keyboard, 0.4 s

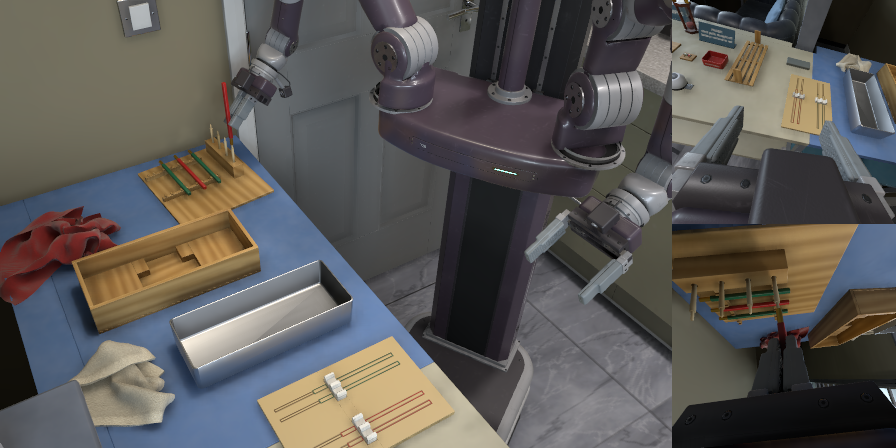R -246 818 1337, -52 67 -52, 70 -1 -71, 8. L 332 694 702, -74 47 -49, -56 -2 83, 94. Base. Camera 971, 0 65 76, 100 0 0

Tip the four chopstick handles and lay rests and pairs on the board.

R> f6 x8
